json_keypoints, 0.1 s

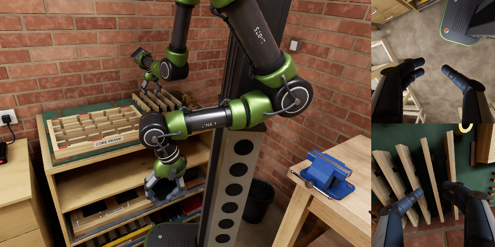R 245 -587 955, 3 0 -100, 92 40 2, 38, tips 0 -28 145, 12 27 146, -12 27 146. L 134 228 971, 20 3 -98, -97 -15 -21, 32, tips 0 25 145, 12 -24 146, -12 -24 146. Base. Camera 111 739 1513, -6 -87 -49, -100 3 7
{"right": {"points": [241.5, -587.4, 1075.4, 218.1, -598.8, 954.7, 271.3, -575.8, 956.1], "thumb": [0.0, -27.9, 145.0], "index": [11.5, 27.1, 146.5], "middle": [-11.5, 27.3, 146.4]}, "left": {"points": [109.8, 223.9, 1088.0, 108.9, 223.7, 965.2, 159.5, 231.3, 975.9], "thumb": [0.0, 25.2, 145.4], "index": [11.5, -24.1, 146.1], "middle": [-11.5, -24.1, 146.1]}, "base": [0.0, 0.0, 0.000]}

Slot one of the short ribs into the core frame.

{"right": {"points": [221.5, -637.0, 1061.5, 196.4, -651.9, 941.5, 246.6, -622.6, 941.5], "thumb": [0.0, -28.8, 144.3], "index": [11.5, 27.0, 146.4], "middle": [-11.5, 26.8, 146.3]}, "left": {"points": [109.5, 224.0, 1087.9, 108.6, 223.8, 965.1, 159.3, 231.4, 975.9], "thumb": [0.0, 25.2, 145.3], "index": [11.5, -24.5, 146.2], "middle": [-11.5, -24.5, 146.2]}, "base": [0.0, 0.1, 0.000]}
